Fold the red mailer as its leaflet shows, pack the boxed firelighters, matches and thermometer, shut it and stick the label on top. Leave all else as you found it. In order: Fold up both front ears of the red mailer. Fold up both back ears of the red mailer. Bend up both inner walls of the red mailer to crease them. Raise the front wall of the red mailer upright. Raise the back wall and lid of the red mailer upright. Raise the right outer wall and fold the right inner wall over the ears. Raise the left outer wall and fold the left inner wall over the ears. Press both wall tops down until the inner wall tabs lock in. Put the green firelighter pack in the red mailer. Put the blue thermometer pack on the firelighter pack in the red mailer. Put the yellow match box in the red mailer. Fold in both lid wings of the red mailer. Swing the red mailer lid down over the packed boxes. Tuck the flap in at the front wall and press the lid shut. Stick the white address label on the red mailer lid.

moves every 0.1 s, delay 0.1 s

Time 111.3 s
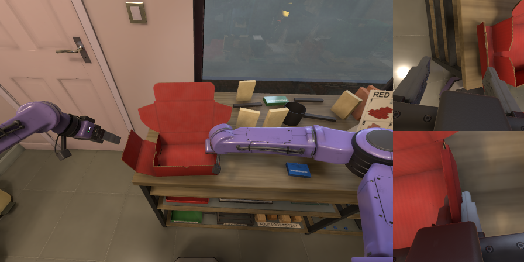C547 R520647358499589545600500503012e595574301 L418627353540584538592465482080e368575254 E500547

L494559511501476489500
L516546509500488491500
Re502500500 L540528506500495490488e505505519
L559505503501499487500
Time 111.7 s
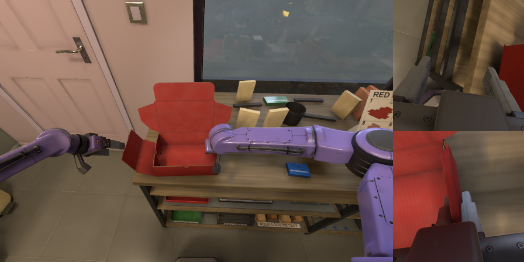C547 R520647358499589545600500503012e595574301 L421643356541579546588453502080e368577256 E500547

L565490501501500485477
L564480500501500486500
L562476500500501489494
L561477501500501495500
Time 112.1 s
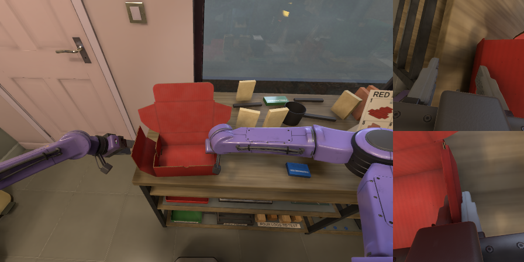C547 R520647358500589545600498503013e594573302 L441638357553571547580440502051e370576262 E500547

L560480501500501502500
L553485501500501513500e521480540
L543490500500500524500e528475545
L532499499499500532500e535474549
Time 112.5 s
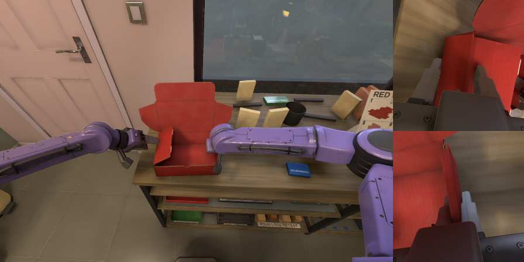C547 R521647358499589545600499503013e595573301 L459632357546576546585448501050e376570274 E500547

L518511501500499536497
L509522501500500538500
L504530501500500537500
L501533501500500527500
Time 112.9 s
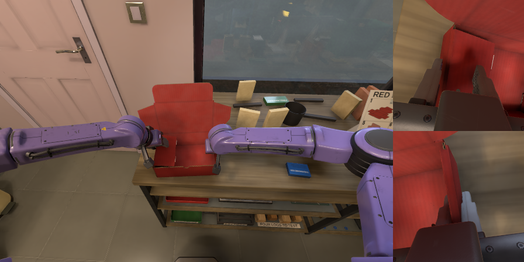C547 R520648358500589546600498503013e594573302 L464637357516587546598481502047e386564286 E500547

L498532501500500515493
L496529500
L496526499499500501496e503513505
L492516500e497510500
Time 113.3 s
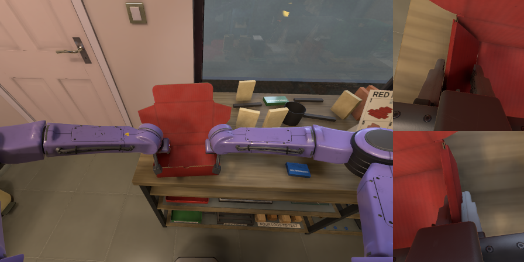C547 R521647358500589546600498503013e594573302 L463646357499588547600500502038e397563296 E500547

L489508500499500500489e493506496
L489499500e492500494
L493498499500500501490e496500497
L495497499500500501490
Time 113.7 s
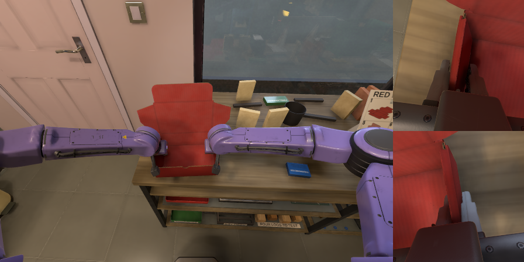C547 R520647358500589545600499503013e594573302 L461647357500589546600499502019e394564294 E500547

L498498500500500501490
hold
hold
hold
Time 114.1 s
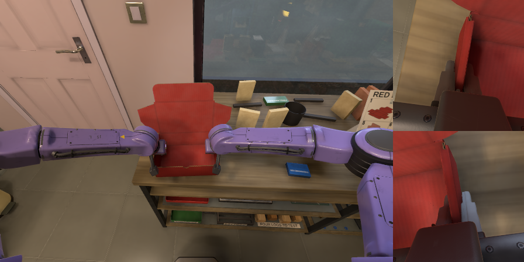C547 R520648358500589545600499503013e594574301 L460647357500589546600499502014e394564293 E500547

hold
hold
hold
hold
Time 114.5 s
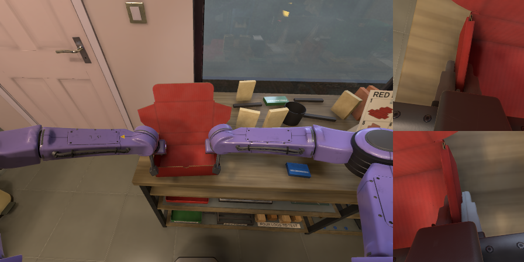C547 R520647358500589545600499503013e594574301 L460647357500589546600499502013e394564293 E500547

hold
hold
hold
hold
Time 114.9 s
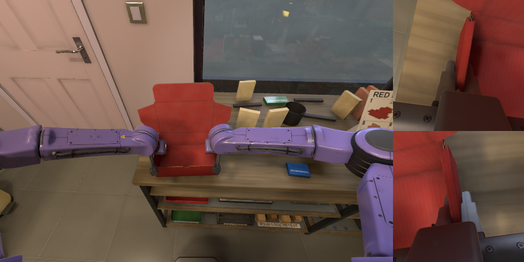C547 R520647358500589545600499503013e594574301 L460647357500589546600499502013e394564293 E500547

hold
hold
hold
R503501501500500495523e494503503 L497501501499500507523
